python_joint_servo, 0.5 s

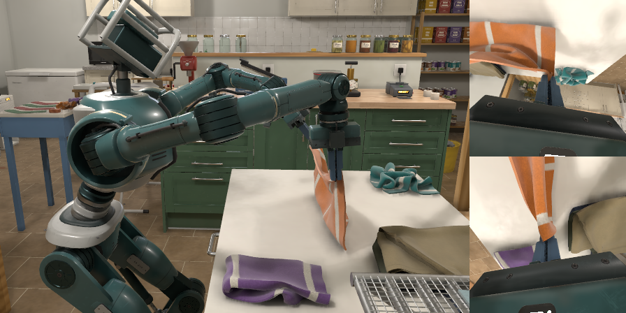R joints 111 25 -100 66 -76 93 -51, 581 -171 986, 10 -1 -100, 100 0 10, 3. L joints 119 47 -111 105 79 -58 -129, 572 184 982, 63 -14 -76, 21 98 0, 4. Torso joints 276. Base. Camera 392 -1148 1312, -5 96 -28, 100 5 0
right.servo_j([1.939, 0.444, -1.753, 1.153, -1.332, 1.621, -0.884])
right.gripper.move(0.003)
left.servo_j([2.078, 0.826, -1.933, 1.840, 1.376, -1.009, -2.244])
left.gripper.move(0.004)
torso.move(0.276)
base.move(0.000, 0.000, 0.000)

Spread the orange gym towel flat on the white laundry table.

right.servo_j([1.887, 0.494, -1.790, 1.269, -1.220, 1.678, -0.824])
right.gripper.move(0.002)
left.servo_j([2.078, 0.890, -2.001, 2.057, 1.257, -1.048, -2.041])
left.gripper.move(0.001)
